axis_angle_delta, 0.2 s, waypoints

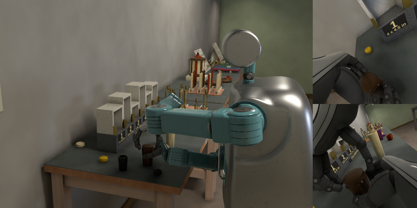R 495 -118 43, 91 -14 -39, -16 -99 -1, 44, tips 15 17 124, 21 76 125, 5 76 125. L 500 -119 81, 0 0 -100, -93 -38 0, 62, tips 15 -8 124, 21 -85 125, 4 -85 125. Base. Camera 45 1150 612, 30 -92 -25, -95 -32 1

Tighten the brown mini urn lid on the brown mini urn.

right position: 0.0 0.0 -0.1; rotation: -0.01 0.76 0.66 0.3; gripper: 2.8; thumb: 0.3 3.2 -0.9; index: -0.1 -2.0 -0.5; middle: 0.0 -1.0 -0.3
left position: 0.1 0.1 0.0; rotation: -0.02 -0.01 -1.00 0.5; gripper: 5.1; thumb: 0.0 -0.6 0.0; index: 0.0 0.5 0.0; middle: 0.0 0.5 0.0
base: 0.0 0.0 0.0
